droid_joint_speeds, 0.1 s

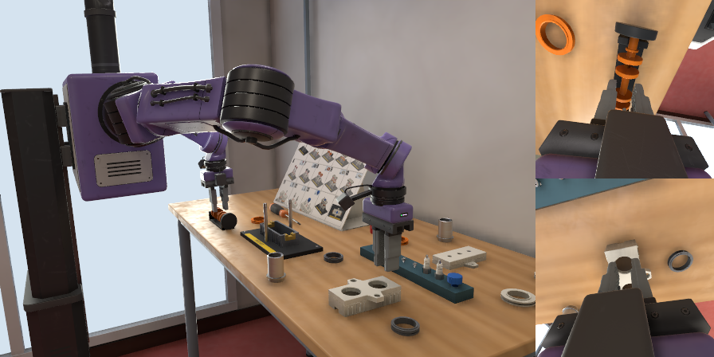R joints 106 72 55 95 -63 -83 47, 486 -428 78, 0 0 -100, -4 -100 0, 21. L joints 97 68 60 129 -82 -82 -4, 379 241 59, 4 0 -100, -100 2 -4, 26. Torso joints 790. Base. Camera -73 -1070 416, 42 89 -19, 90 -44 -4

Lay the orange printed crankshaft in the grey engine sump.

[0.02, 0.02, 0.00, 0.03, -0.01, -0.01, 0.03, 0.77, -0.06, -0.01, -0.06, -0.03, -0.13, 0.11, -0.02, 0.73, 0.000, 0.000, 0.000, 0.00]
